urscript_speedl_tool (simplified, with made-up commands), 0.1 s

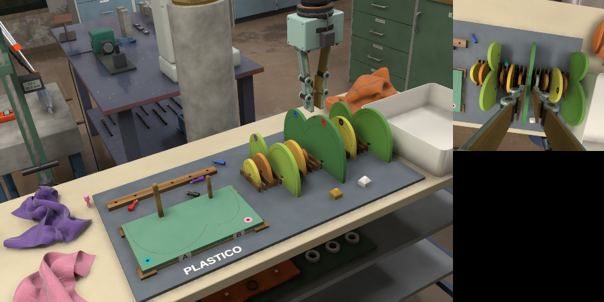R 194 547 1130, 0 100 0, 89 0 45, 20. Camera 751, -5 52 85, 100 9 0

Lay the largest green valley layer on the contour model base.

speedl(in_tool([0.004, -0.003, 0.112, 0.00, 0.00, 0.00]), a=5)
rq_move(226)
